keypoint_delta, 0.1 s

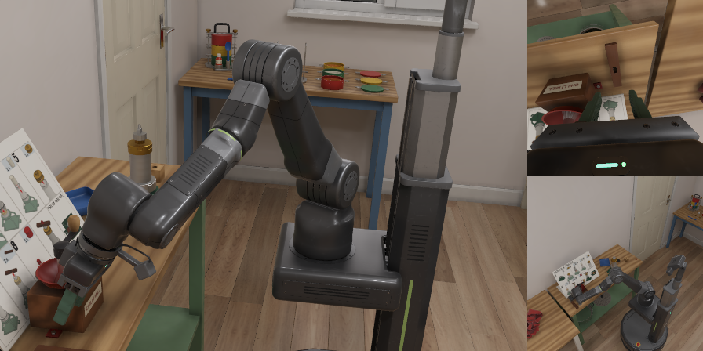R -298 636 895, -42 91 2, -18 -6 -98, 49. Base. Camera 737, 2 39 92, 100 -5 0

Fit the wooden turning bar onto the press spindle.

R501546487494495506501502505 B500500500
